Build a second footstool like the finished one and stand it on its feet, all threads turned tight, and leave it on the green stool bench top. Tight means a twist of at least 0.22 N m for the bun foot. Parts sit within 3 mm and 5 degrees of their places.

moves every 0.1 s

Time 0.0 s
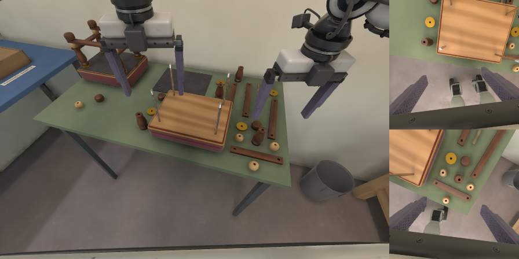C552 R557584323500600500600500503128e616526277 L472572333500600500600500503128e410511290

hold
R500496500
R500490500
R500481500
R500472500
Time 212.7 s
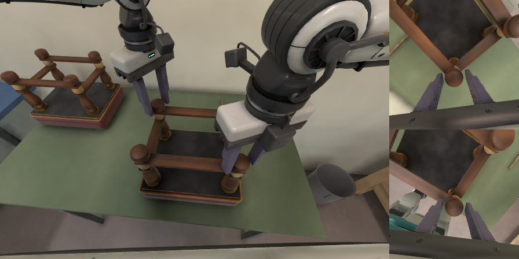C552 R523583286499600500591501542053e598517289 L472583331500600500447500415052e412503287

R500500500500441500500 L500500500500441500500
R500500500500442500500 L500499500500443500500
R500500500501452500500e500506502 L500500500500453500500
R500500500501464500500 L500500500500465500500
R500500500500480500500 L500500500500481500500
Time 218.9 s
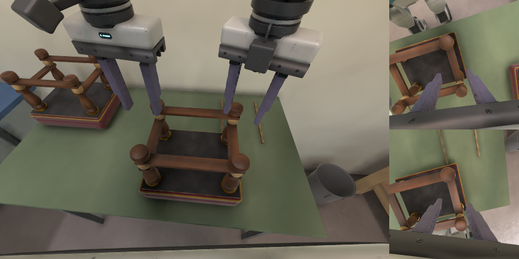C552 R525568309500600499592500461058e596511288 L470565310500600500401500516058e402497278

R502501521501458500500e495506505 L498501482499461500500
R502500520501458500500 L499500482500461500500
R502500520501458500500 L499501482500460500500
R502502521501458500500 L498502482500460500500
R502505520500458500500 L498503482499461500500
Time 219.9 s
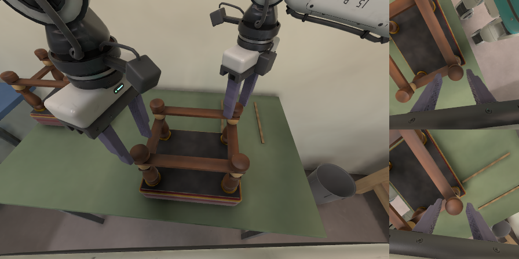C552 R526582326500600500572500570058e593523293 L468577292500600500465500406058e401485267

R500506500 L499525496499491500500
R500501500500500500500 L500514499500497500500
L500505500
L500501500
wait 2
R500500500500500500460 L500500500500500500460
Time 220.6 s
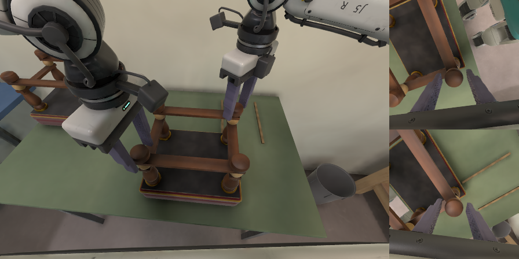C552 R526582326500600500572500570058e593524293 L468583291500600500470500405058e402486269

R500500500500500500460 L500500500500500500460
R500500500500500500460 L500500500500500500460
hold
L500500500500500500460
R500500500500500500460
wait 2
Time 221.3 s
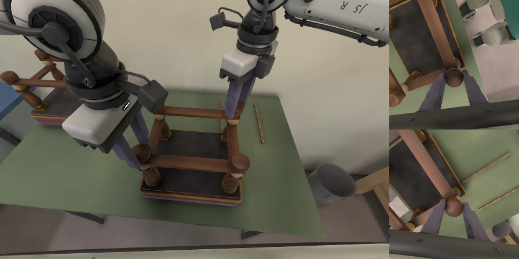C552 R526582326500600500572500570041e593524293 L468583291500600500470500405040e402486269

R500500500500507500500 L500500500500507500500
R500500499500520500500 L499500501500520500500
R500500499500534500500 L499500501500534500500
R500500499500547500500 L499500501500547500500
R500500499500555500500 L499500501500555500500
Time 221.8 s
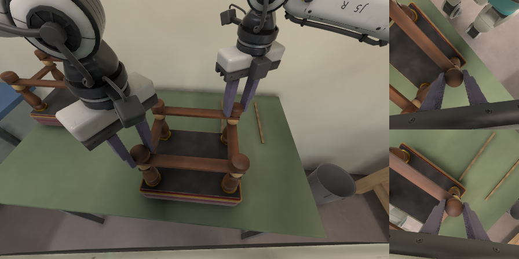C552 R526582326500600500596500528041e593524293 L468583291500600500429500429040e399490271

R500500499500557500500e500493498 L499500501500557500500e493514507
R500500499500557500500 L499500501500557500500
R500500499500557500500 L499500501500557500500
R500500499499557500500 L499500501500557500500e494513505
R499500499500557501500 L499500501500557500500
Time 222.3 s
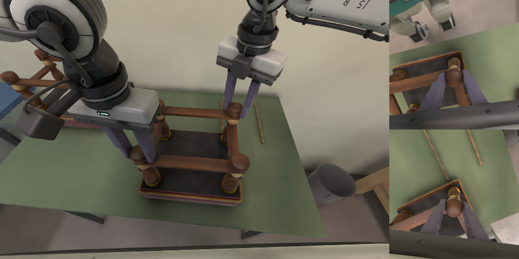C552 R526582326500600500570500429041e593521292 L468582291500600500404500529040e396498275

R499500499500557500500e500492498 L499500501500557500500
R499500499500557500500 L499500501500557500500
R499500499500557501500 L499500501500557499500e496512504
R499500499500557501500 L499500501500557499500
R499500500500557500500 L499500501500558500500
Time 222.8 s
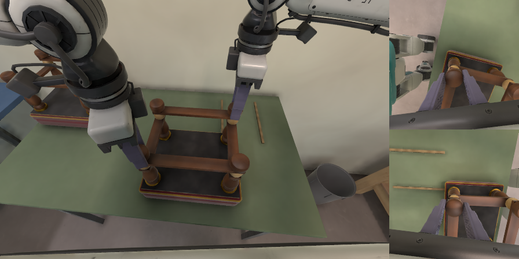C552 R526582326500600500471500404041e593517292 L468583291500600500480500598040e394505278

R499500500500558500500 L499500501500558500500e498510504
R499500500500558500500 L499500501500557500500
R499500500500557500500e499491498 L499500501500557500500
R499500500500557500500 L499500501500557500500
R499500500500557500500 L499500501500557500500
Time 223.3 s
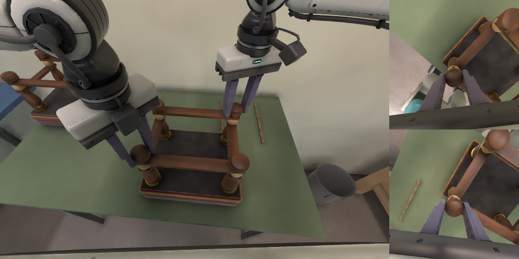C552 R526583326500600500402500481041e593514291 L468583291500600500577500564040e393512280

R500500500500557500500 L499500501500557500500e498508502
R500500500500557500500e499491497 L499500501500557500500
R500500500500557500500 L499500501501557500500
R500500500500557500500 L499500501501557500500
R500500500500557500500 L499500501500557500500
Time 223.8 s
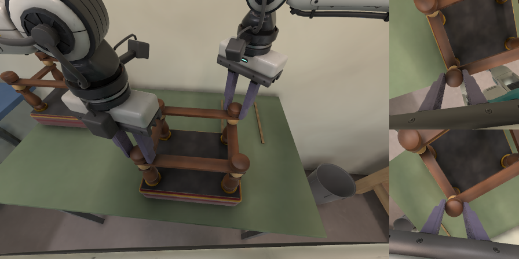C552 R526583326500600500437500578041e592509290 L468583291500600500592500462040e393517282

R500500500500557500500e498489496 L499500501500557500500e499507502
R500500500500552500500 L499500501500551500500
R500500500500541500500 L499500501500541500500
R501500500500527500500 L499500501500527500500
R501500500500512500500 L499500501500512500500
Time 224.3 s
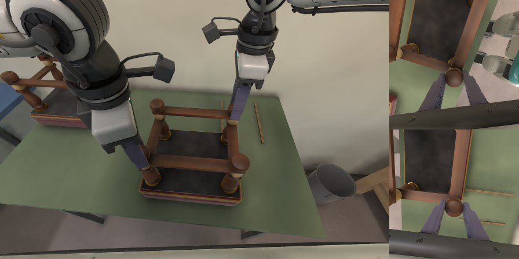C552 R526583326500600500516500599041e591505288 L468583291500600500534500406040e393521283

hold
hold
R501500499500500500511 L499500501500499500512
hold
hold
